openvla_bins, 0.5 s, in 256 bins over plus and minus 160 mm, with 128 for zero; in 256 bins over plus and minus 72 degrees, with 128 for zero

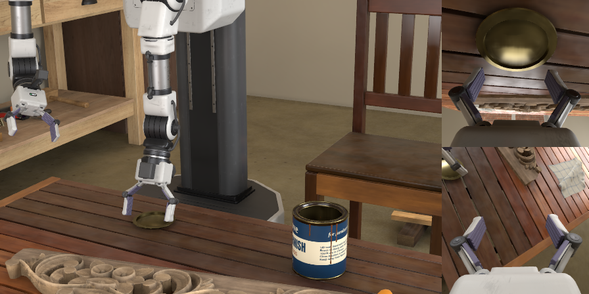R -446 -26 1766, 27 80 -53, -79 -13 -60, 96. L -170 166 1702, -14 99 -8, 92 10 -37, 96. Camera 708, -2 -95 -31

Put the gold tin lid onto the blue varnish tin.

128 128 128 128 128 128 255 130 137 135 128 128 128 255
